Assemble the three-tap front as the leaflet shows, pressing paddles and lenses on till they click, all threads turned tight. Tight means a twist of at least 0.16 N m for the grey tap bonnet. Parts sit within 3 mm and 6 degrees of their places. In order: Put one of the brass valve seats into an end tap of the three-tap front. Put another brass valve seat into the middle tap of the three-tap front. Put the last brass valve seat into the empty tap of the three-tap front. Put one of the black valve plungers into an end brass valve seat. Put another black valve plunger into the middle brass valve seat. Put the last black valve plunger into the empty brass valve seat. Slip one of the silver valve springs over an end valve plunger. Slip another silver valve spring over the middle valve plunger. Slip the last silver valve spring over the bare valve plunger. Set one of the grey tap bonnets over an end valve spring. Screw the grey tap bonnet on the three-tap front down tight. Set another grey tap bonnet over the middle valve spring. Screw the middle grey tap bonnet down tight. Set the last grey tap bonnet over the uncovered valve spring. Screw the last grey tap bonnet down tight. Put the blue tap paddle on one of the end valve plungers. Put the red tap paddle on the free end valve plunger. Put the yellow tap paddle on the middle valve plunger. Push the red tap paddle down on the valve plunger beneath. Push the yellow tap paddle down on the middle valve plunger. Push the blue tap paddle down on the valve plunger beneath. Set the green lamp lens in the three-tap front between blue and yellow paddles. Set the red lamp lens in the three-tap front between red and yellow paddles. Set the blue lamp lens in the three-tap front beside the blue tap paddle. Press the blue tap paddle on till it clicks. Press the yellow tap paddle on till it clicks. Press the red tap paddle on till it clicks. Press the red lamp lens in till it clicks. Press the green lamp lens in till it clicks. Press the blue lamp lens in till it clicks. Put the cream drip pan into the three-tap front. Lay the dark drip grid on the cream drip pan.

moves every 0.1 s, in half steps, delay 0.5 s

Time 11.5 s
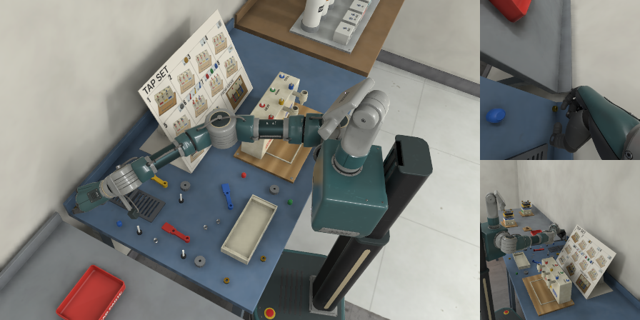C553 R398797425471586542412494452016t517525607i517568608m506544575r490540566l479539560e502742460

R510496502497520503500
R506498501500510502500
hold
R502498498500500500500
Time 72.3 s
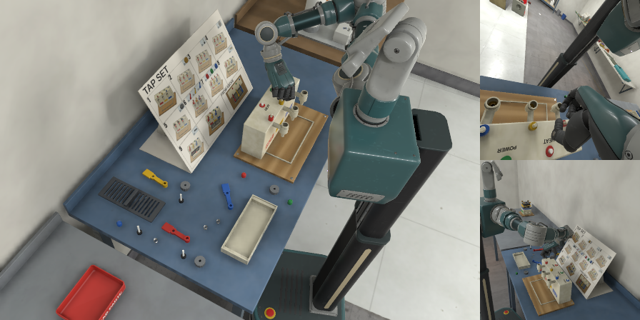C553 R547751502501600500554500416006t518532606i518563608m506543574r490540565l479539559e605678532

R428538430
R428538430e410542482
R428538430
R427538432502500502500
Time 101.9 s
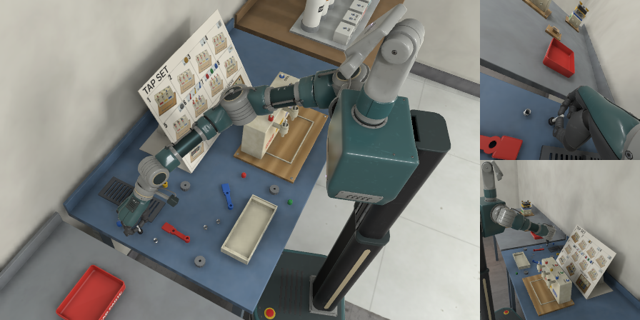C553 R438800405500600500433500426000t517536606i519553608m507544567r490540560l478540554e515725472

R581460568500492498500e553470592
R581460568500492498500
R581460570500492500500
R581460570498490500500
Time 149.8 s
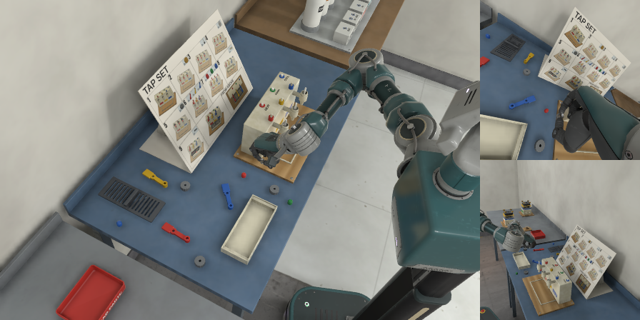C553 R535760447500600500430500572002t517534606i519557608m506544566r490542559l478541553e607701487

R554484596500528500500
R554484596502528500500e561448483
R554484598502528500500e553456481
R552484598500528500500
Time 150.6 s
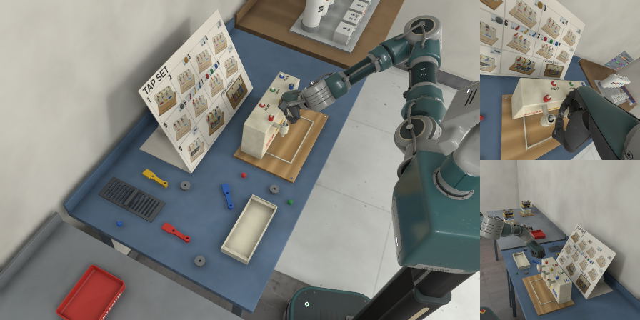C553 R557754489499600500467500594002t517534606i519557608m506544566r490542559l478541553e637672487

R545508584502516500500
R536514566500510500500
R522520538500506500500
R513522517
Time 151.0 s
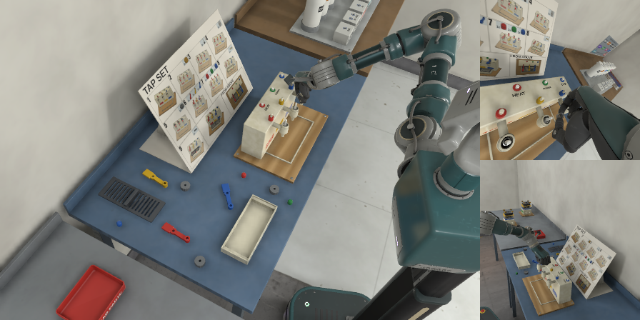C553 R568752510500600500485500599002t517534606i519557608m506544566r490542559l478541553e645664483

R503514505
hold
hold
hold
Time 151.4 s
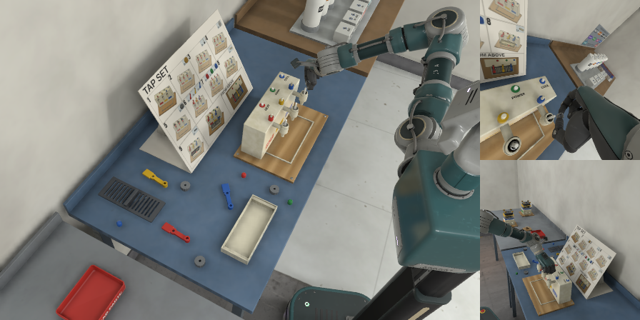C553 R577754527500600500496500600002t517534606i519557608m506544566r490542559l478541553e647661482

hold
hold
hold
R498498498
hold
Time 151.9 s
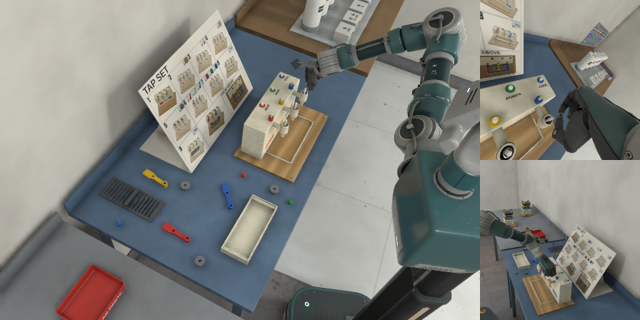C553 R578756528499600500496500600002t517534606i519557608m506544566r490542559l478541553e646662483

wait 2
R499504496
R497508495
R497510495
R497508497
R497508497
R498508498
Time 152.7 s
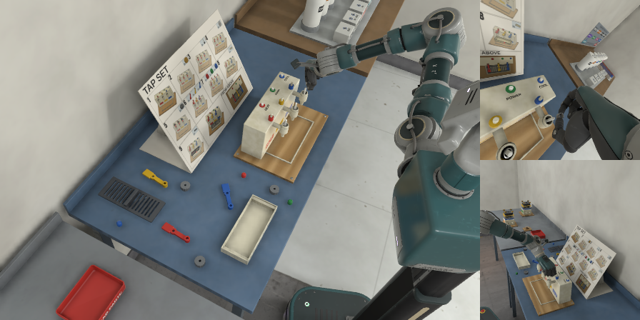C553 R578756528500600500496500600002t517534606i519557608m506544566r490542559l478541553e646663483

hold
R498502498
hold
R500500498
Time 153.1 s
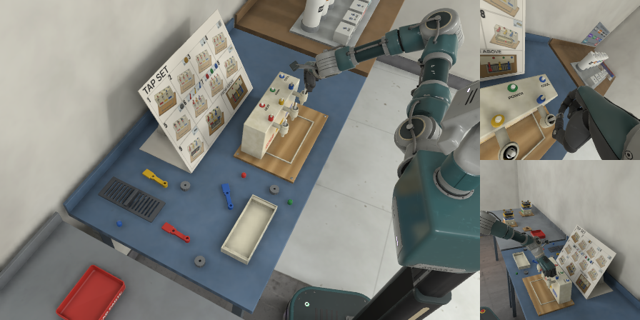C553 R577758528500600500496500600002t517534606i519557608m506544566r490542559l478541553e645664483

R504500499
R505500497
hold
R501500494
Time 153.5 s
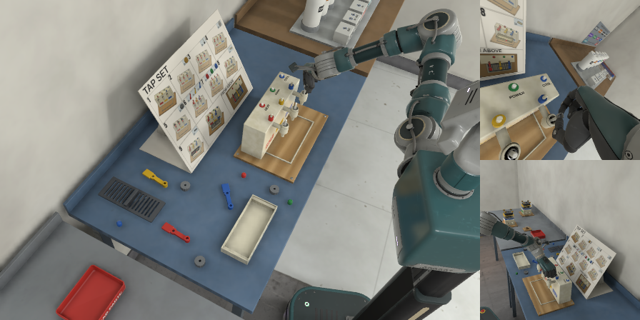C553 R577760528500600500496500600002t517534606i519557608m506544566r490542559l478541553e644665484

R499500496
hold
R498500498
R500504498
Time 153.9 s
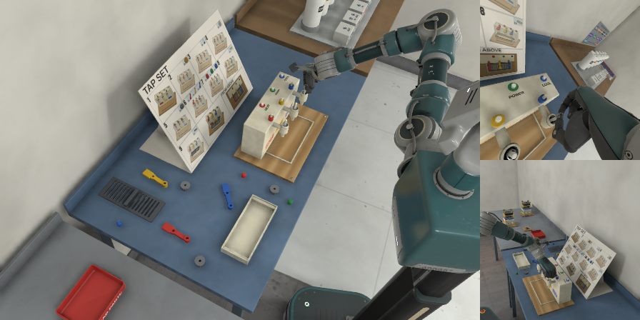C553 R577760528500600500496500600002t517534606i519557608m506544566r490542559l478541553e645664484

R500508498
R500512498
R500514498
R501516496
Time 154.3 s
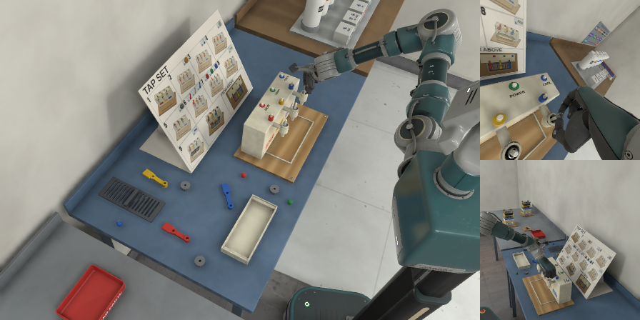C553 R577760528500600500496500600002t517534606i519557608m506544566r490542559l478541553e644665484

R501516496
R500512498t500501500
R500506498t500501500i500499499
Rt500499500i500501500
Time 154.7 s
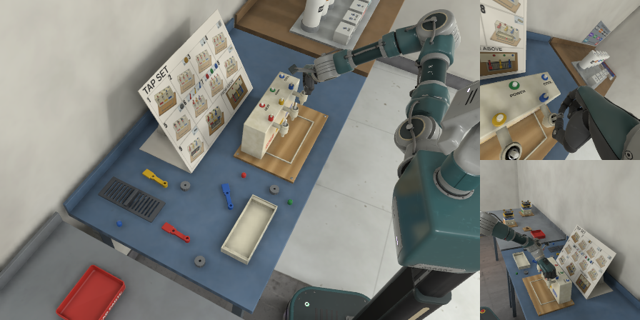C553 R577762528499600500496500600002t517534606i519557608m506544566r490542559l478541553e643666484

hold
Rt500498500i500502500
Rt500497500i500502500
Rt500495500i500504499
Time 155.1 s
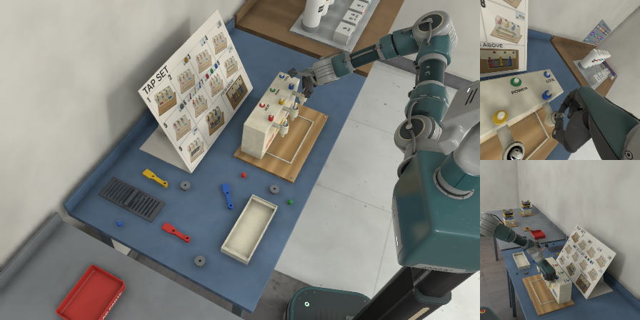C553 R577766528499600500496500600002t517534606i519557608m506544566r490542559l478541553e642667485

Rt500497500i499505500m500499503r500500502l500500502
Rt500499500m500499505l501498503
Rm500500506l500499502
R500496498m500500505r500500502l500500502
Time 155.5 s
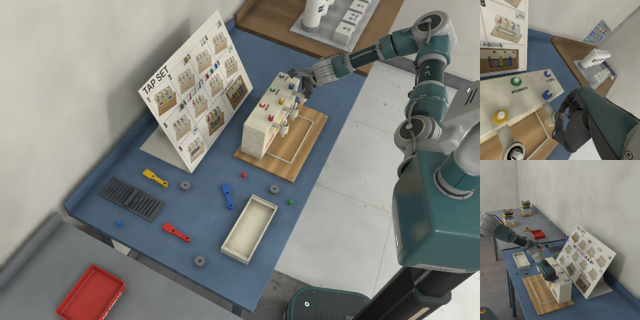C553 R577766528499600500496500600004t517533606i519559608m506544566r490542559l478541553e642667485

R500486498l500500502
R500472498m500500502r500500502
R502454498r500500502l500500502
R503444497r500500502
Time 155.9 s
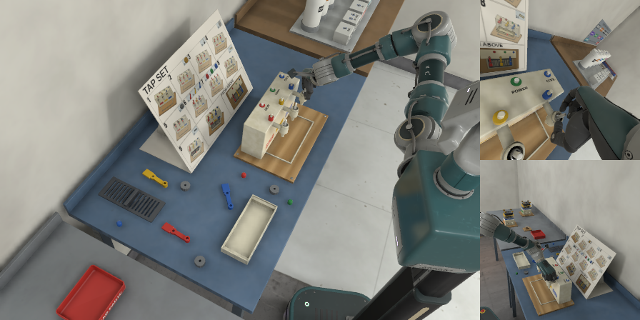C553 R577766528500600500496500600010t517529606i518564608m506543569r490542560l478541555e642667485

R501446496l501500501
R500458498r500499501
R500476498r500499501
Rl500499501
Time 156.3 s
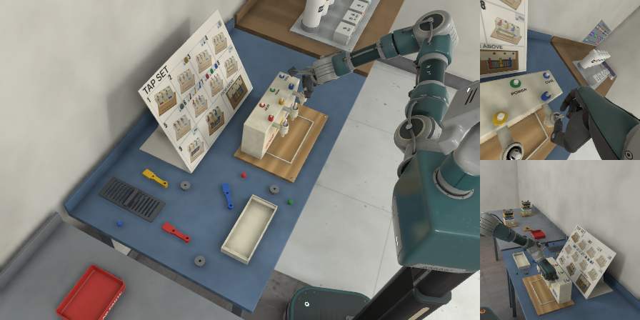C553 R577763528500600500496500600010t517529606i518565608m506543573r490542563l478540557e643666484

Rr500499501
hold
hold
Rt501497505i499504506m500500505
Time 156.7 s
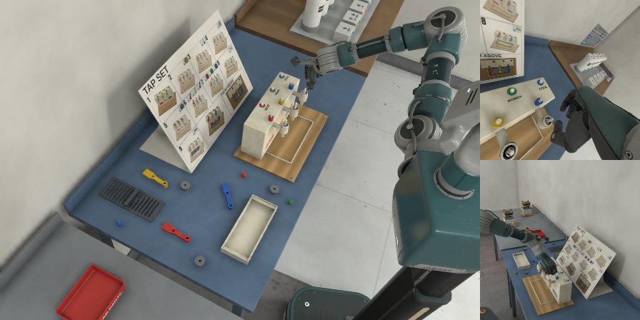C553 R577752528499600500496500600010t517529606i518565608m506543574r490541565l479540559e647661482

Rt501487515i499516515m499503521
Rt501473518i501531516m498523542
Rt499466511i504533508m499555543
Rt498472502i506522501m501553527
Rt497485499i506510499m502539508
Rm501517500
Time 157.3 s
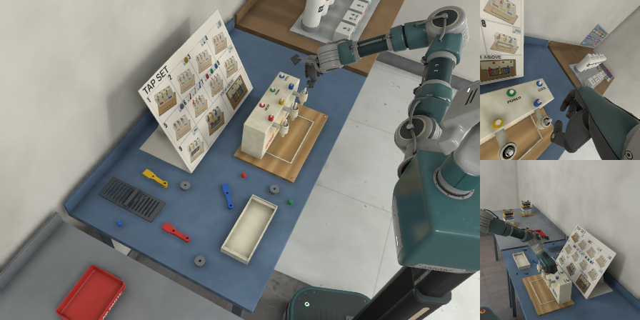C553 R577752528500600500496500600013t518527609i517568613m506543577r490540566l478539560e647661482

hold
Ri500499500m500501499
R499488496t500505501i500494500m500493500
R497474493t500511501i500489500m500488500
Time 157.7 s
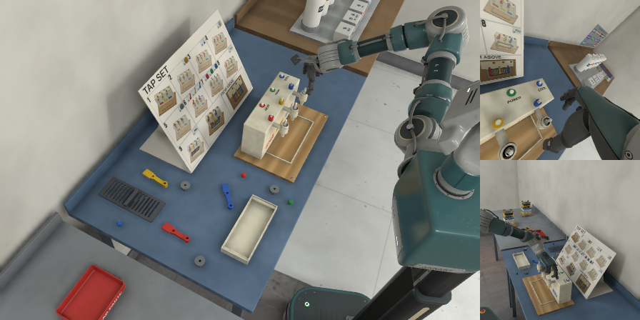C553 R577752528500600500496500600088t517494624i520603625m505590625r490540566l478539560e647661482

R490458481500492500500t500515501i500490500m500487500
R480448463500482500500t500513500i500490500m500488500e521488488
R465456437500468500500t500512500i500488500m500488500e519492490
R454474416500458500500t500513500i500489500m500488500
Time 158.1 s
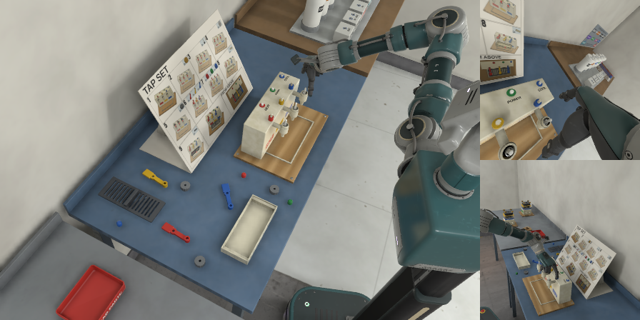C553 R577752528500600500496500600096t515488623i523602626m506605625r490540566l478539560e648661482

R446496404500452500500t500506500i500491500m500490500
R442510403500448500500t500504500m500495500
R442522403500444500500t500503500m500497500
R444526403498442500500t500502500i500498500l500500499
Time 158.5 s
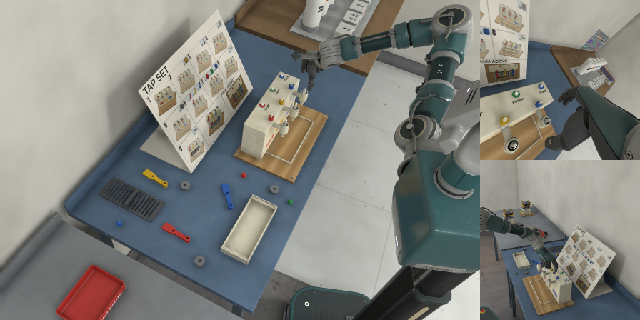C553 R574743522500600500487500599069t515505624i523589626m506589625r490540566l478539560e651658479

R446530404498442500500t500505499i500497499m500497499r500500498l501500498
R446534406500442502500t500501500i500499500m500499500r500501500l501500500
R447536408500440502500i500501500m500501500r500500501l500500501
R449536408498440500500l500500501
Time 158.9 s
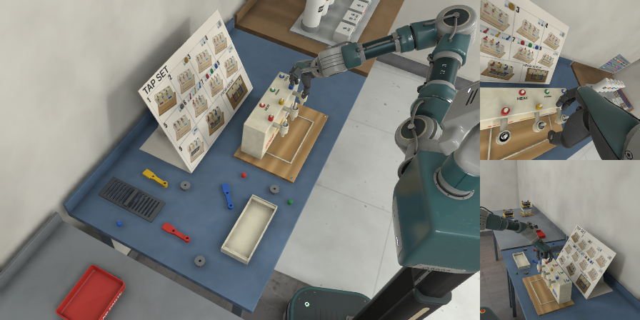C553 R562742503500600501453500588049t515514624i523578626m506578625r490540566l478539560e649659481

R449534410500440500500
R449534410500440500500
R451532411500440502500
R451534411498440502500
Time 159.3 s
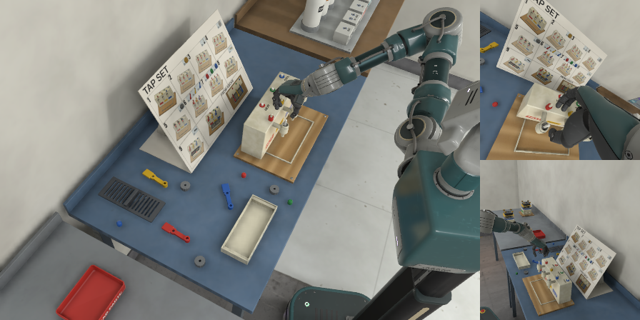C553 R550749483500600500420500560044t515517624i523576625m506576625r490540565l479539559e642666485

R450534413498440500500
R452534413500440500500
R452532413500440502500
R451532411500440502500
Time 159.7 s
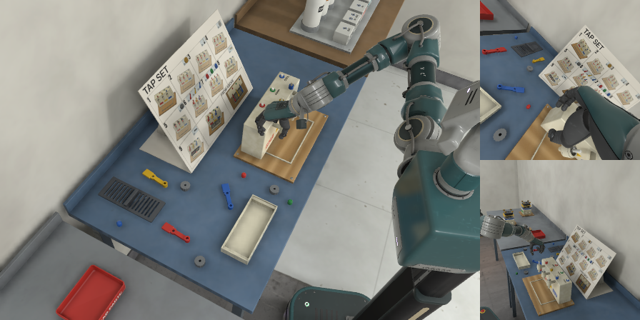C553 R539757465501600500402501520046t515516624i523577626m506578625r490540566l479539560e632676489

R451532411500438500500e420570484
R451534409500438500500
R449534408502440502500
R449536406500440502500
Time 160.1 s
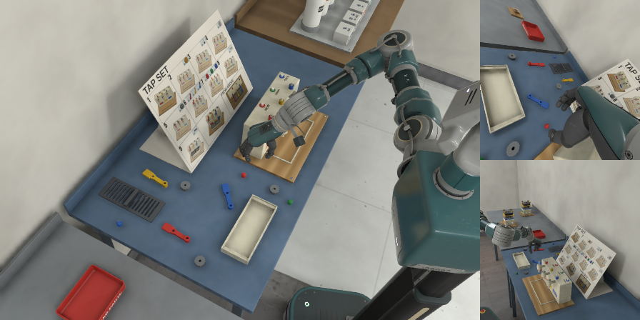C553 R528764447501600500403501476046t515516624i523577626m506578625r490540566l479539560e619693490

R449536406500440500500
R449534406500440502500
R449534406500442502500
R449536408500446502500
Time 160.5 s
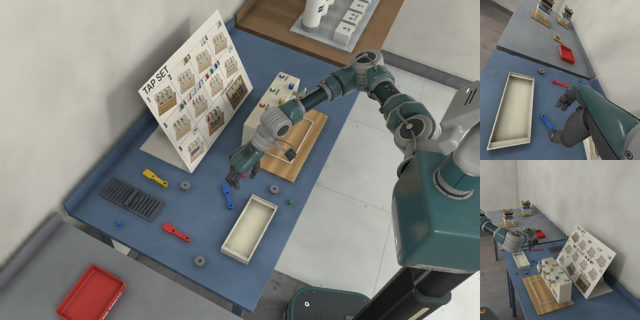C553 R517772428501600500423501437046t515516624i523577626m506578625r490540566l479539560e600708484

R449538408502448502500
R449540408502450502500
R454536416500458500500
R461532428500470500500
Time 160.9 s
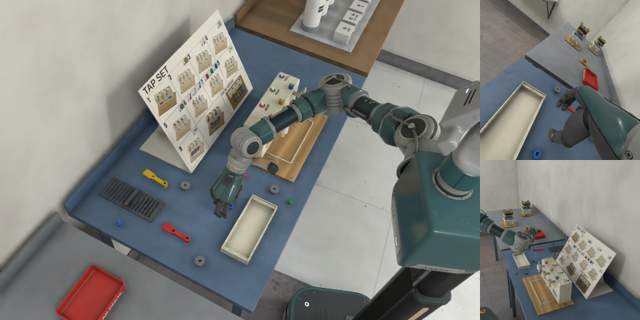C553 R507779411501600500452500412046t515516624i523577626m506578625r490540566l479539560e584718475

R471526446502482502500
R483520467e473500455
R491512484
hold
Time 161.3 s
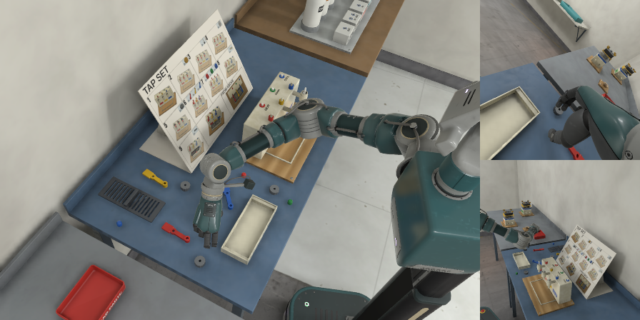C553 R495787392500600500489500401046t515516624i523577626m506578625r490540566l479539560e564726455

hold
hold
hold
hold
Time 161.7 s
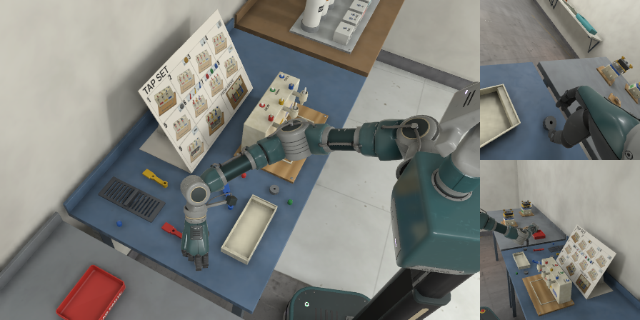C553 R489793380500600501504501400046t515516624i523577626m506578625r490540566l479539560e554727440

hold
hold
R504500499
hold
hold
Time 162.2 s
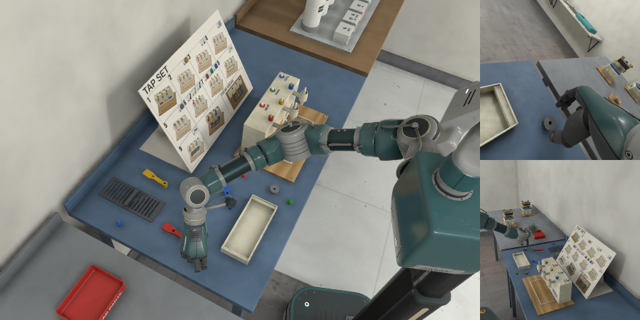C553 R488794380500600501504501400046t515516624i523577626m506578625r490540566l479539560e554727439

hold
R500508498
R498520500
R498526500
R500526502500498500500
R500524500
R502524498500500500500
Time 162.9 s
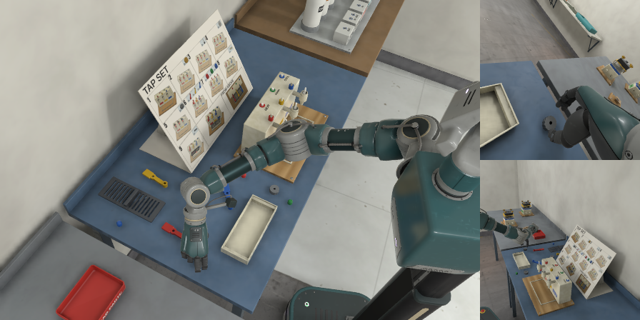C553 R488794380500600501504501400046t515516624i523577626m506578625r490540566l479539560e554728439

R502520498
R502514498
R500506498
hold
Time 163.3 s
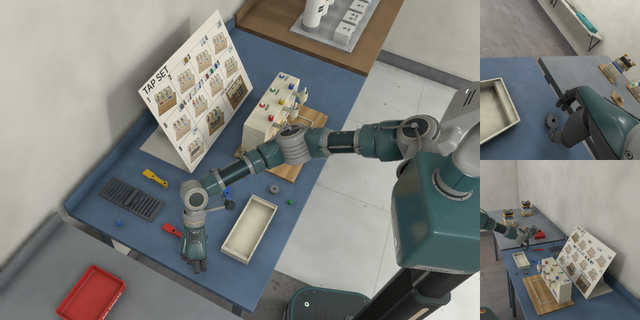C553 R488799380500600501504501400046t515516624i523577626m506578625r490540566l479539560e554729437

hold
Rt500503500i500497500m500498500
Rt500505500i500495500m500496500
Rt500505500i500495500m500496500
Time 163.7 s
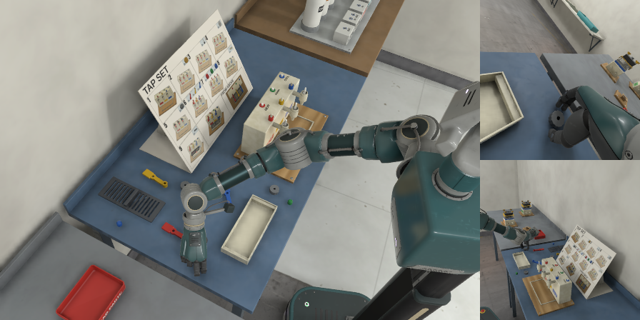C553 R488803381500600500504500400046t515516624i523577626m506578625r490540566l479539560e554731434

Rt500505500i500495500m500496500
Rt500504500i500495500m500496500
Rt500504500i500495500m500496500
Rt500504500i500495500m500496500
Rt499500500i500499500m500496501
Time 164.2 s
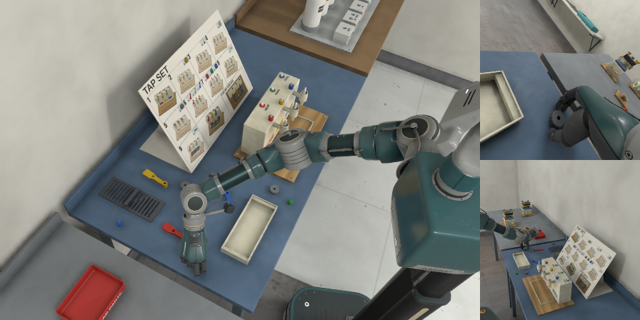C553 R487804380500600500505500400040t515519624i523573626m506575625r490540566l479539560e554731434

Rm500496501
Rm500495500
Rt501508499i500496499m500498499r500500499
Rt502517496i499492498m500496497r500500497l500500498
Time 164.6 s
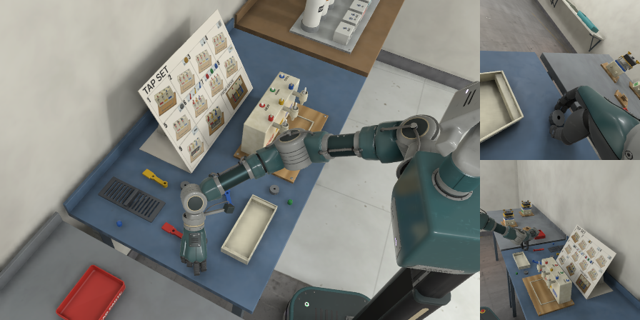C553 R487804380500600500504500400031t515523625i524569626m506571625r490540566l479539560e554731434

Rt502524493i499489497m500493496l501500497
Rt502519495r500500497
Rt501514497i499491498m500493498r500500497l501501497
R503500497r500500497
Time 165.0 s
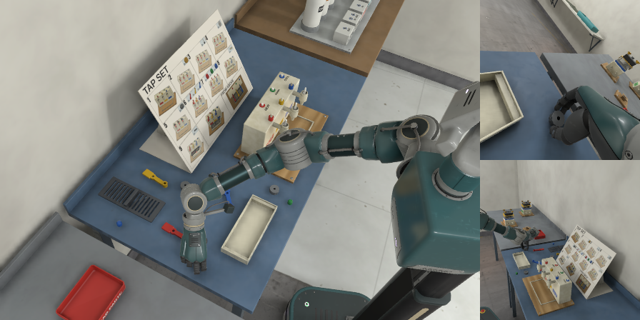C553 R487804380500600500504500400030t515522625i524568626m506567626r490540566l479539560e554731434

Rr500500497l500500498
Rt502515496i499492498m500494498r500500497l500500498
R502500498
R502498498t502516496r500501498l500501498
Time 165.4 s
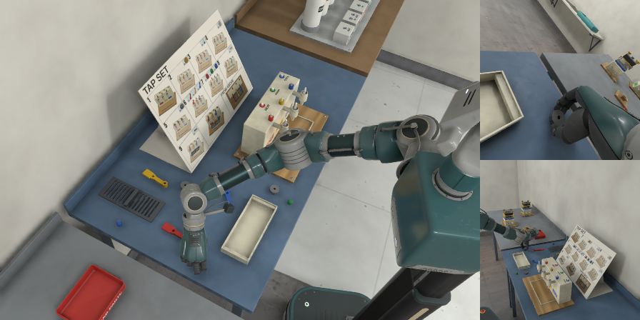C553 R487804381500600500504500400025t515526624i524566625m506567625r490540563l479539557e554731434

R504490501
R508478508
R519464527500498500500r499501499l500501499
R531456544500494500500
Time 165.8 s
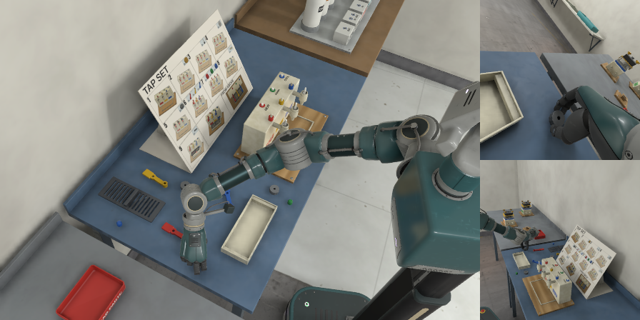C553 R487804380500600500504500400026t515525624i524565625m506566625r491540559l479540554e554731434

R543456565500492500500t502516496i498492498r500501499l500501499e530480575
R552458577500490500500r500501499e539476581
R555458584500490500500t502519495i498491497m500493497
R557460583498488498500t502521494i498490497m500492497r500501499
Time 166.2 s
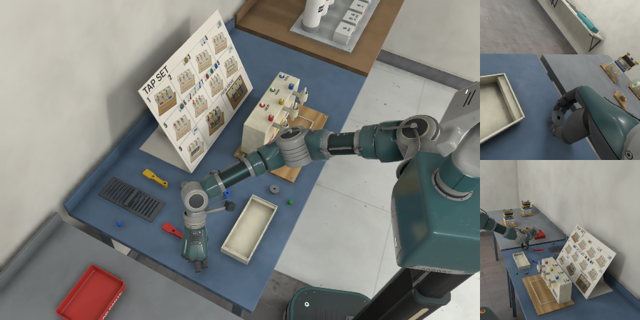C553 R489800383500600501505501400026t515525624i524565625m506567625r490541558l479541552e556730439

R555460584500486498500i498489497m500491497
R555460584500486498500
R555462584500488500500
R557462585500488500500e551464555
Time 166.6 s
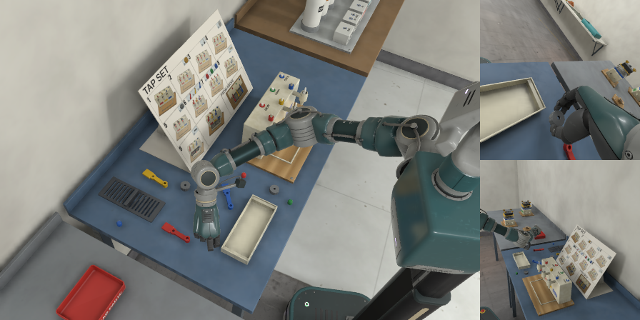C553 R499791399499600500512501401025t515526624i524566625m506567625r490542556l478542551e565725456

R557460585500486498500
R555460584500486498500
R555462584500486498500
R557462585500486498500
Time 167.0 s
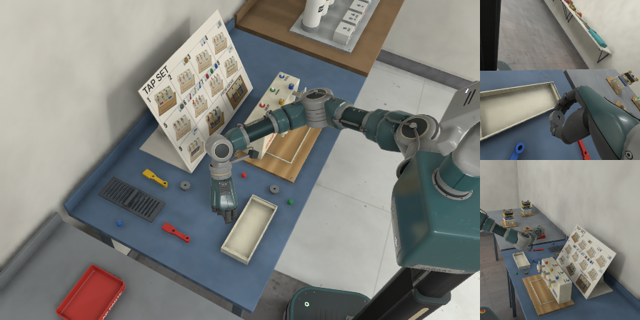C553 R509783415500600500520500402025t515526624i523566626m506567625r490542556l478542551e573721466

R557460585500486500500
R557460585500486500500
R555460582500486498500
R555460582500486498500
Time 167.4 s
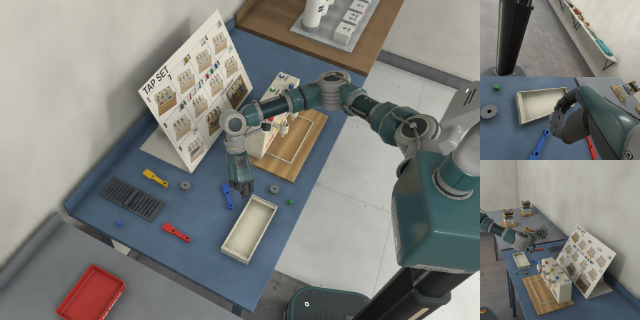C553 R521775433500600500530500405025t515526624i523566626m506567625r490542556l478542551e585714477

R555460584500486498500
R556460587500488500500t502519495i499490497m500492497
R557462585500488500500t502521494i499489497m500491497
R555462582502490498500t502518495i499490497m500493497r499501500
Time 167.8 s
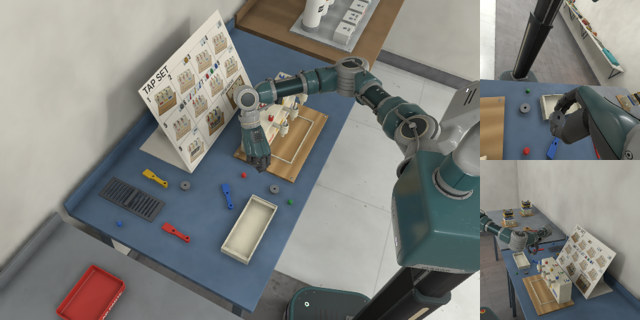C553 R533767452499600500539500408025t515526624i523566626m506567625r490542556l478542551e597706484

R549468573502492498500t501516496i499492498m499494498
R542476561500494500500t502518495i498491497m499492497
R531488544500496500500t501514496i498492498m500494498
R520498527
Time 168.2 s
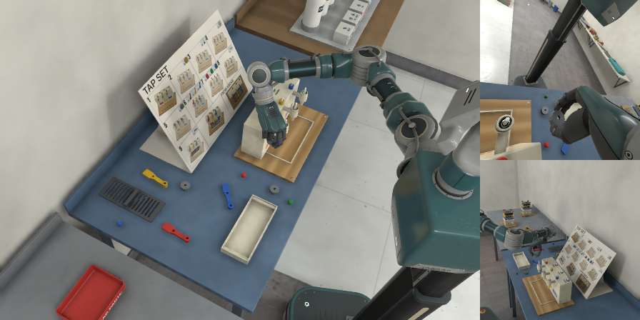C553 R546758472500600500549500413025t515526624i524566626m506567625r490542556l478542551e609696489

R510502510
hold
hold
hold
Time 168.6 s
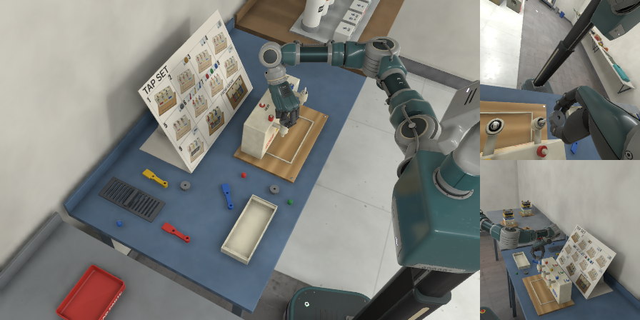C553 R555753486500600500553500415025t515526624i524566626m506567625r490543556l478542551e616691490

hold
R502506500
R502512500
R502514500
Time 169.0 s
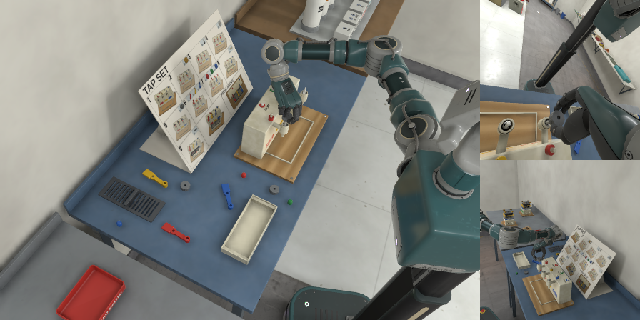C553 R556753488500600500553500415026t515526624i524566626m506567625r490543556l478542551e616691490

R500512498
R500510498
R503510497
R503510497
R503508497
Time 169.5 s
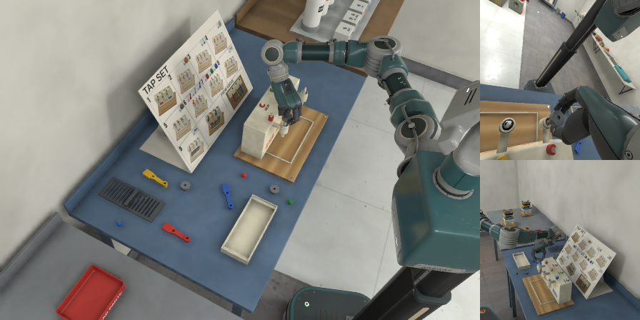C553 R556754488500600500553500416026t515526624i524566626m506567625r490543556l478542551e616691490

hold
hold
hold
R500506498
